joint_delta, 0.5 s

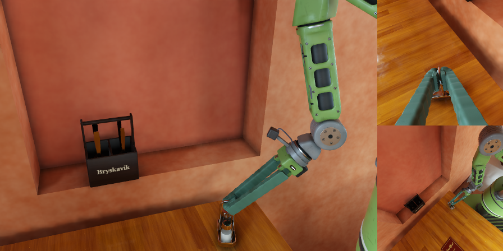R joints -77 58 139 -30 -58 -12, 46 487 16, -29 62 -73, 91 42 0, 1. Torso joints 105. Camera -680 247 644, 79 41 -45, 46 -89 0

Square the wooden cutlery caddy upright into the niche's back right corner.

R500500500500500500524
